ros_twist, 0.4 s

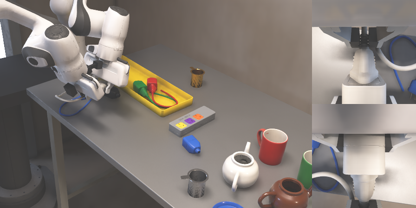R 610 129 121, -10 34 -93, 97 23 -2, 10. L 592 206 120, 7 -32 -95, -97 -23 0, 42. Camera 1733 -436 861, -67 53 -53, 60 80 4

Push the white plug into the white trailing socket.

right_twist: {linear: {x: -0.004, y: 0.008, z: 0.000}, angular: {x: 0.01, y: 0.00, z: 0.00}}
right_gripper: {position: 0.020}
left_twist: {linear: {x: 0.000, y: 0.000, z: 0.000}, angular: {x: 0.00, y: 0.00, z: 0.00}}
left_gripper: {position: 0.032}
